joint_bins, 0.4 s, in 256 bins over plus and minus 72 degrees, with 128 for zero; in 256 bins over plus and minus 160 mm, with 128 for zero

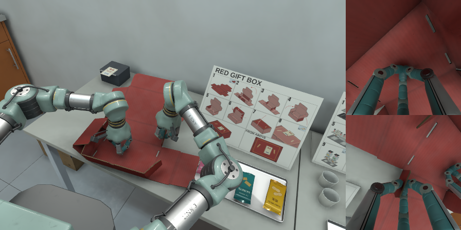R joints 84 32 -66 87 -138 123 100, 576 -162 74, 10 17 -98, -1 98 17, 0, tips 0 -9 146, 5 3 145, -4 4 146. L joints 93 11 -91 89 -122 109 124, 495 -12 15, 1 0 -100, 15 99 0, 0, tips 0 5 144, 5 -4 145, -5 -4 145. Torso joints 191. Base. Camera -19 -334 746, 72 17 -67, 28 -96 6

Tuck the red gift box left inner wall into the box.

124 133 132 145 124 125 138 75 128 128 128 128 128 128 128 128 128 128 128 128 128 128 128 128 76 128 128 128 128 128 128 128 128 128 128 128 128 128
